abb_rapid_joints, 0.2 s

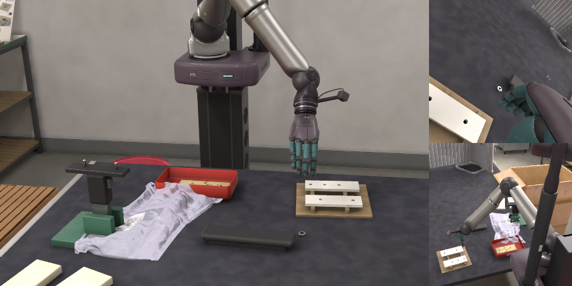R joints -28 59 29 92 80 -43 -63, 484 393 121, 1 0 -100, 99 13 1, 75, tips 15 2 124, 21 92 125, 4 92 126, -13 92 122, -28 92 108. Torso joints 751. Camera 2040 571 791, -90 -26 -36, -26 96 -4
MoveAbsJ [-28.4,59.0,29.4,92.5,80.4,-42.9,-63.3], vmax, fine, tool0;
g_MoveTo 74.7;
Set_thumb [15.1,2.0,123.9];
Set_index [21.5,91.7,125.4];
Set_middle [3.7,91.8,125.6];
Set_ring [-12.5,92.4,122.0];
Set_little [-27.6,91.9,108.2];
Set_torso [751.4];

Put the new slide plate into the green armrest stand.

MoveAbsJ [-32.9,65.8,30.3,81.1,84.7,-44.7,-69.3], vmax, fine, tool0;
g_MoveTo 75.3;
Set_thumb [15.1,1.2,124.7];
Set_middle [3.8,92.7,125.6];
Set_ring [-12.5,93.0,121.9];
Set_little [-27.9,93.7,108.1];
